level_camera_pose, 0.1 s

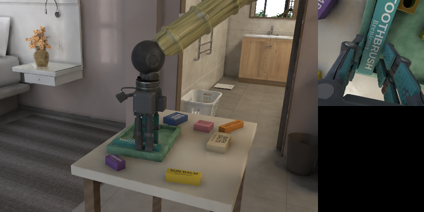R -24 347 787, 0 100 0, 30 0 95, 32. Camera 394, 1 30 95, 100 -3 0
R494587447500600500530500595032

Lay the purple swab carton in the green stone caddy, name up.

R494587447500600500530500595041
